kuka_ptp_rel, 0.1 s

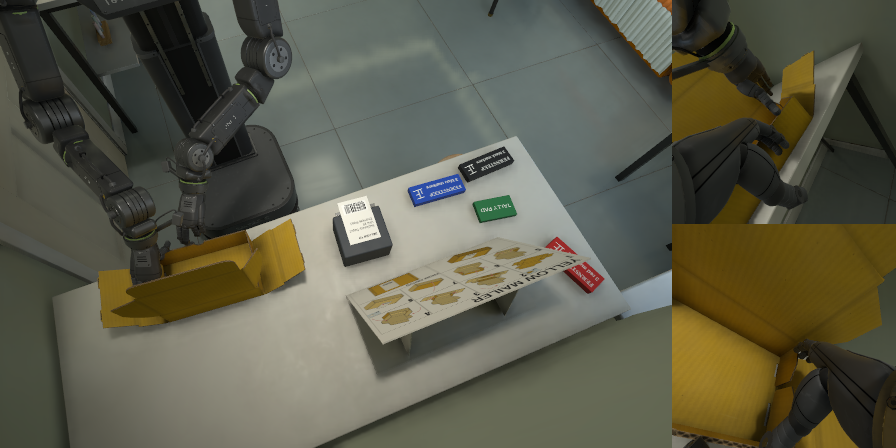R joints 21 17 -28 82 -1 -70 50, 559 -203 825, -4 2 -100, 92 -38 -5, 81, tips 12 -31 89, 18 110 89, 4 109 92, -11 111 88, -26 105 71. L joints 22 2 -62 76 -9 -43 40, 465 -122 797, 18 -11 -98, -83 52 -21, 51, tips 13 -7 105, 20 -72 105, 5 -71 105, -8 -34 56, -18 -33 50. Torso joints 823. Base. Camera 946 59 1740, -35 15 -92, 39 92 0

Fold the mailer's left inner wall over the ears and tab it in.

R: PTP_REL {A1 -0.44, A2 -0.85, A3 -0.05, A4 -0.16, A5 -2.80, A6 0.14, A7 2.33}
L: PTP_REL {A1 -0.05, A2 0.04, A3 0.00, A4 0.10, A5 -0.05, A6 -0.03, A7 0.02}
L: GRIP(52.2)
